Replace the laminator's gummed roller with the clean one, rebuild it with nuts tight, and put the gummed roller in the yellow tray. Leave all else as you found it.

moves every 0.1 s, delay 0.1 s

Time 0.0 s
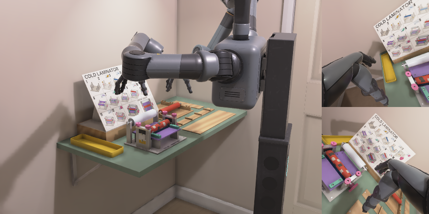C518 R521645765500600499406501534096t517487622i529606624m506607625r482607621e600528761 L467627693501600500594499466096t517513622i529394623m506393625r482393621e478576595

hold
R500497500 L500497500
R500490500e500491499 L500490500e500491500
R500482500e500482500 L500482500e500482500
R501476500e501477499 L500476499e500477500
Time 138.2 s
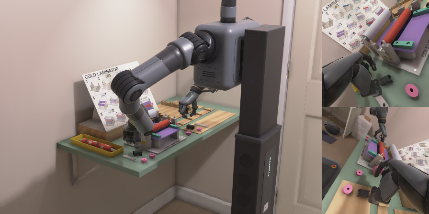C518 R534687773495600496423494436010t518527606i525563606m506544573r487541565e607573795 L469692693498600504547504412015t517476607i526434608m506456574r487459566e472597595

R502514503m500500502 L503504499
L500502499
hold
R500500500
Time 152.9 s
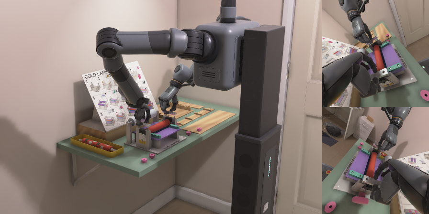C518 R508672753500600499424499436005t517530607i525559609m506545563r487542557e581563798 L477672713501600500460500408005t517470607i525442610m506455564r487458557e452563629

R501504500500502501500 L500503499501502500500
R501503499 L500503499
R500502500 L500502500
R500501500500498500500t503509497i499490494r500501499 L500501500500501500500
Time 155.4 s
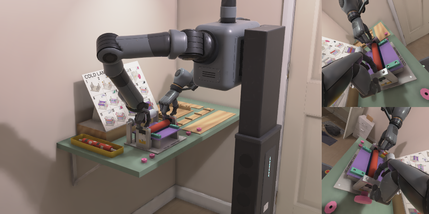C518 R508677753499600499423499436007t517529608i525559610m506545563r486543556e582568798 L477677713500600500459500409006t517471608i525441610m506455564r486457557e452568628

Rt500498500i500503500 Lt500503500i500498500
R500499500t500497500i500503500 L500499500t500503500i500497500
R500495500t500493501i501509500m500499504r500499504 L500495500t500508500i501490499m500501504r500501504
R501490500500501500500t500496500m500500506r500497506 L500490500500501500500t501505500m500501507r500501505
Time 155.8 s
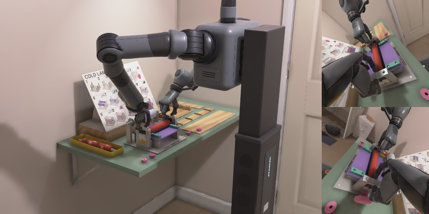C518 R508677753499600499423499436014t517524608i526564609m506544564r486543557e582567798 L477676713500600500459500409013t517476608i525436610m506456565r486457558e452567628

R501487499m500501507r500498507 L501487500t501501500m500501507r500501505
R500487500m500500506r500499506 L501488500m500500506r500501505
R500492500m500500505r500500504 L500493499m500500504r500501504
Rm500499504r500500503 Lr500501504
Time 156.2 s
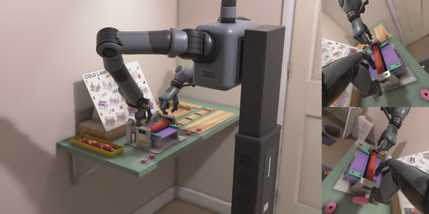C518 R508672753499600499422499437018t517522608i526570609m506544572r487540564e583564798 L477672713500600500458501409017t518477608i526430609m506457573r487459564e452563628

L500500500
Lm500500501
hold
Lt500502504i500497506m500500505
Lt499511512i501485514m500495522
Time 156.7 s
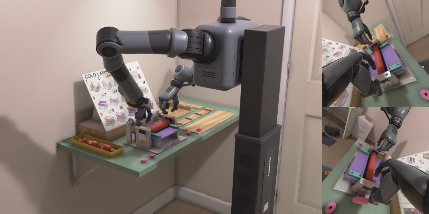C518 R508672753500600499423499437018t517522608i526570609m506544575r487540566e583563798 L477672713500600500458500409017t518477608i526430609m506457575r487460567e452562629

Lt499525515i502473514m500472542
Lt500530509i503471506m500447542
Lt500524502m500445525
Li501492499m500466506
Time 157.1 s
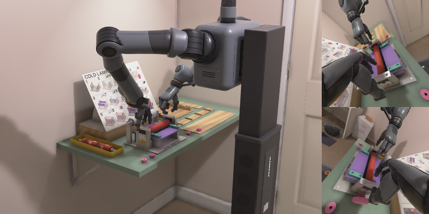C518 R508672753500600499423499437018t517522608i526570609m506544575r487540566e583563798 L477672713500600500458500409089t517508623i529397624m506409625r487460567e452562629

Lt500505499i500497500m500484500
Lm500494499
hold
Rt500498503i500504505m500500504
